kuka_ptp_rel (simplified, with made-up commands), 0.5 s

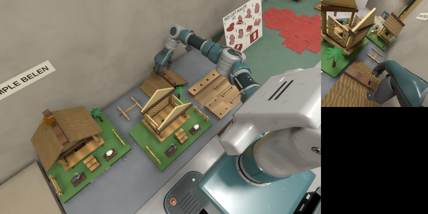R joints 72 39 -69 42 111 -85 -91, 634 -277 136, 0 0 -100, 2 100 0, 48, tips 14 15 124, 24 78 126, 6 78 125, -10 40 66, -22 39 60. Torso joints 745. Base. Camera 123 193 897, 39 -33 -86, -67 -74 -2

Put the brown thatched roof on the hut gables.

PTP_REL {A1 -0.22, A2 0.43, A3 0.09, A4 1.04, A5 -0.02, A6 0.24, A7 0.54}
GRIP(47.7)
